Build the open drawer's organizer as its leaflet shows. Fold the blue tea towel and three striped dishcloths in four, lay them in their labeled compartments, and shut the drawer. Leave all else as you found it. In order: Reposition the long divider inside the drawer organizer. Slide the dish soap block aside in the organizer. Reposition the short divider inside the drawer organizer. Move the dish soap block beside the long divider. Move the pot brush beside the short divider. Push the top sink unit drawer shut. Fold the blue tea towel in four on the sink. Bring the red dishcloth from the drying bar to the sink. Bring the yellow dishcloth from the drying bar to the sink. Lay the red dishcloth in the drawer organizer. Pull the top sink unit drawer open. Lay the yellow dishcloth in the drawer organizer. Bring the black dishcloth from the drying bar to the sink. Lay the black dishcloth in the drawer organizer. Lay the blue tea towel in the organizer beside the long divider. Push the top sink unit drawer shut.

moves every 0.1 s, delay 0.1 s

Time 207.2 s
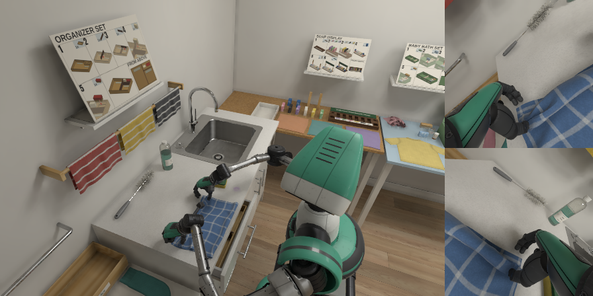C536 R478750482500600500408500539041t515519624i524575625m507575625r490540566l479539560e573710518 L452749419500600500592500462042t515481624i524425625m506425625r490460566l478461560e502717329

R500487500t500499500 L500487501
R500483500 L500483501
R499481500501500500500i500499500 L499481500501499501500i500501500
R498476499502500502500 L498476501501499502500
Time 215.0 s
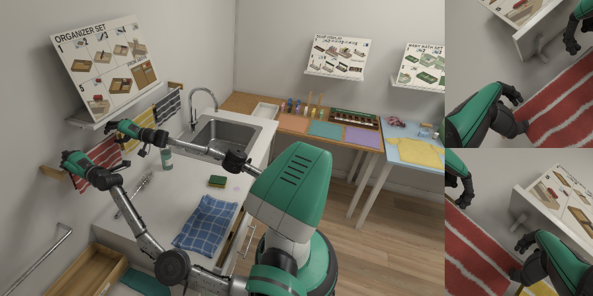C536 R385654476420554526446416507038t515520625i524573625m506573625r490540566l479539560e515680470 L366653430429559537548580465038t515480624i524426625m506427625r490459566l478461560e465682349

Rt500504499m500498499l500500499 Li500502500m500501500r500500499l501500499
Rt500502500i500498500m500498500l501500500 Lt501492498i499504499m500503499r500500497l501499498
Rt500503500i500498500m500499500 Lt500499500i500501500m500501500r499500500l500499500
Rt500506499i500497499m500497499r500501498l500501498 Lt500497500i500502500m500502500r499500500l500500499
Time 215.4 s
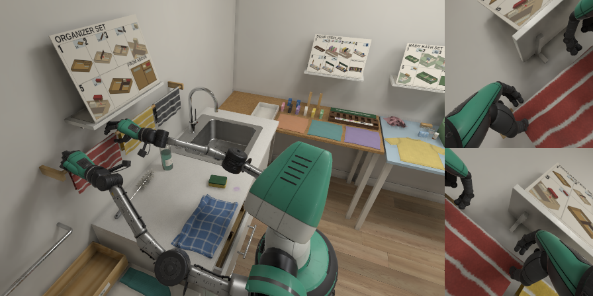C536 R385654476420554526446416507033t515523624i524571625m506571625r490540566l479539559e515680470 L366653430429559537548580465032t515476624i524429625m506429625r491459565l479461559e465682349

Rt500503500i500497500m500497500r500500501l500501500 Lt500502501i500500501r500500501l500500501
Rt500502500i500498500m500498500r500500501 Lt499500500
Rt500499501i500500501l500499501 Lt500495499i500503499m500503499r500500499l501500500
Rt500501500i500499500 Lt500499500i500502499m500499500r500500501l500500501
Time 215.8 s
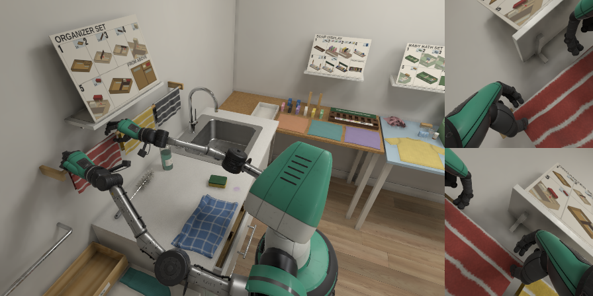C536 R385654476420554526446416507026t515527624i523567625m506568625r490540566l479540559e515680470 L366653430429559537548580465030t515475624i524430626m506431625r490460566l479461559e465682349

Rt500499500 Lt500496500i500503500m500501500r500501500l500500499
Lt501494499i500504500m500503500r500500497l500500498
Lt500501500i500500501m500501500r500500501l501500500
Rt500502500i500498500m500498500 Lt500499500i500501500r500500501l500500501
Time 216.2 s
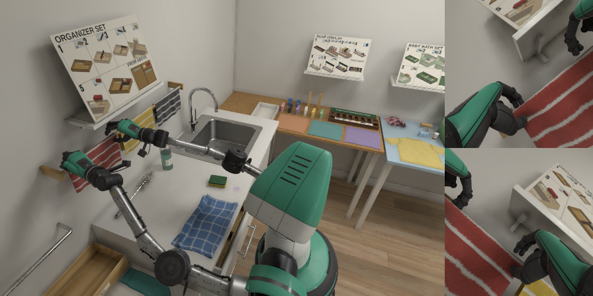C536 R385654476420554526446416507027t515526624i523567625m506568625r490540566l478539560e515680470 L366653430429559537548580465021t515470623i524434625m506433624r490460564l479461558e465682349

Ri500499500m500499500 Lt500496499i500502499m500501500r500499500l501500500
Rt500507499i500497500m500498500r500500498l501501499 Lt501490498i499505499m500504499r500500497l500500497
Rt499500500i501500500m500500501r500500499l501500500
Rt500503500i500498500m500498500 Lt500492498i499504499m500503499r500500497
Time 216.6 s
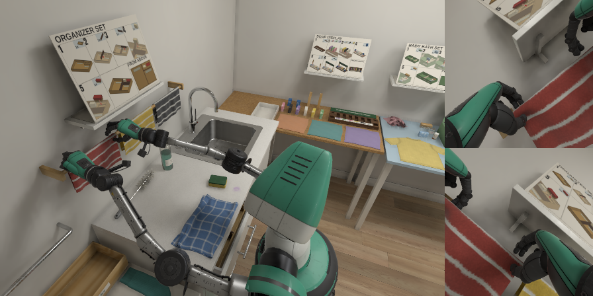C536 R385654476420554526446416507021t515529624i524565625m506566625r490540565l479539559e515680470 L366653430429559537548580465018t516468623i523435625m506435624r490460564l479461557e465682349

R500499500t500500501i500499500r500500501 Lt500492498i500505499m500502500r500500497l501499498
Rt500502500i499498500 Lt500492498m500502500l501499498
Rt500508498i499496499m500496499r500500498l500501498 Lt500491498i500506499r500500497l501499498
Rt500503499i500498500m500497500r500500501l500501500 Ll500500498
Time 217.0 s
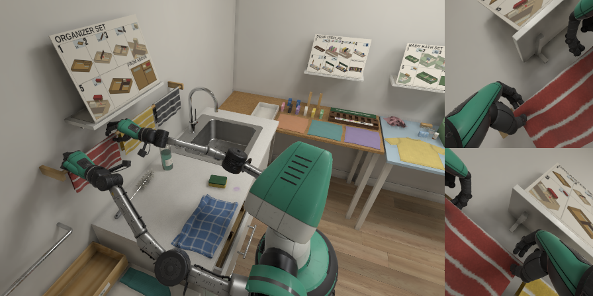C536 R385654475420554526446416507020t515529625i523563625m506565625r490540566l479539559e515680470 L366653430429559537548580465016t516468624i524435625m506437624r490460560l479460555e465682349

Rt500505499i500499500m500499500r500501500 Lm500502499r500499497l500500498
Rt499500500m500500501r500500501l500499501 Lt500490497i499507498m500503499l500500498
Rt500504499 Ll500499498
Rt501509498i500497499m500497499r500500498l500500498 Lr499499499
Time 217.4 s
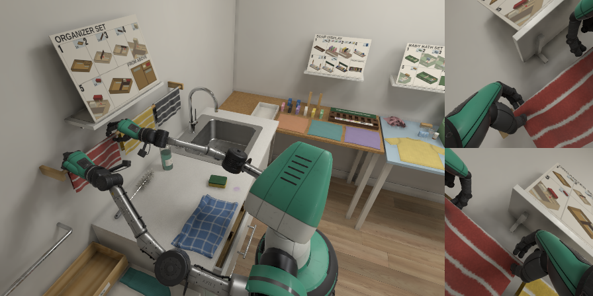C536 R385654475420554526446416507018t515529625i523561625m506563625r490540566l479539559e515680470 L366653430429559537548580465016t516467624i524435626m506437624r491459557l479460552e465682349

Rt500503500i501499500m500498500r500500501l501500500
Rt500501500i501497500m500495500r500500501l500500501 Lr499499499
Ri500497501 Lr500499499l500499500
Ri500496500m500495500
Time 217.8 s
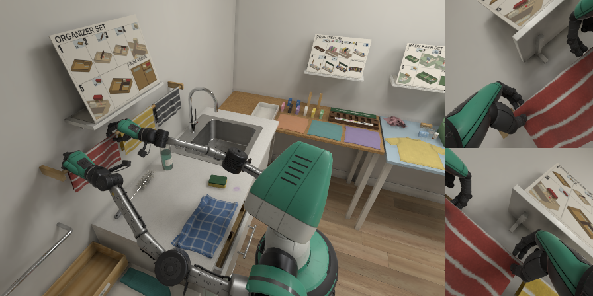C536 R385654475420554526446416507015t515529625i524559625m506559625r490540566l479539560e515680470 L366653430429559537548580465016t516467624i524436625m506437624r490458556l478459551e465682349

Ri500495500m500495500 Lr500499499
Ri500494500m500495500
Ri499494500m500494500
Ri499492499m500493499
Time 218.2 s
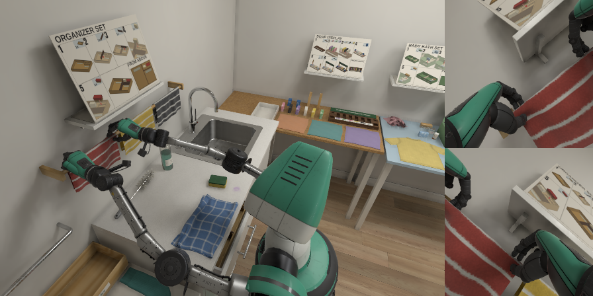C536 R385653475420554526446416507012t515529625i525556627m507555626r490540566l478539560e515680470 L366653430428559537548580465016t516467624i524435625m506437624r490457556l478458551e465682349

Ri499497499m500492499 L499500500
Rt500507499i499494498m499495498
Rt500512497i498492497m499493496r500500498l501500498
Rt501517496i498492497m498491495r500500497
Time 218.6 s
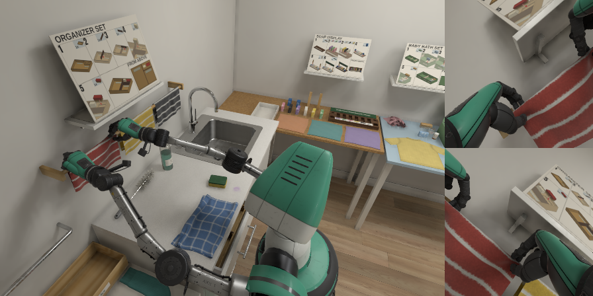C536 R386652475420553526446416507008t515529625i524551626m507552627r490540566l478539560e515680470 L366653430428559537548580465016t516467624i524435625m506437624r490457556l478458551e465682349

Rr500500497l501500497
Rr500500497l501500497
Ri499497499m500493497r500500497
Rr500500497l500500498
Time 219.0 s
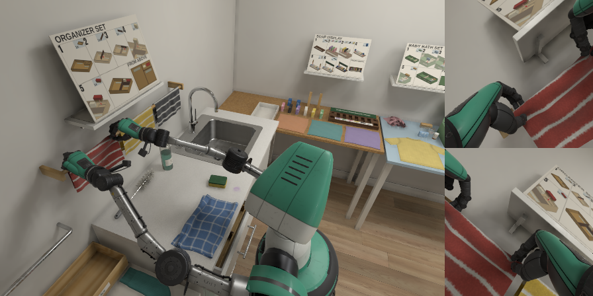C536 R386652475420554526446416507001t515532625i523546624m506550626r490540562l479539556e515680470 L366653430428559537548580465016t516467624i524435625m506437624r490457556l478458551e465682349

Rt501514496i499496499r500500497l500500498
Rl500500498
Rr500501497l500501498
Rl500501498
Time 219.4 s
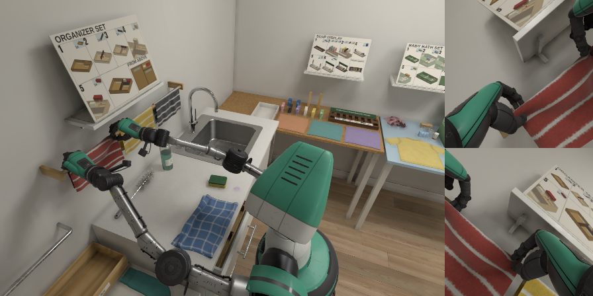C536 R386652475420554526446416507001t515533625i523548625m507550626r490540559l479539553e515680471 L366653430428559537548580465015t516467624i524436625m506438624r490457556l478458551e465682349

hold
Rr499501499l500501499
hold
Rr500501499l500501499
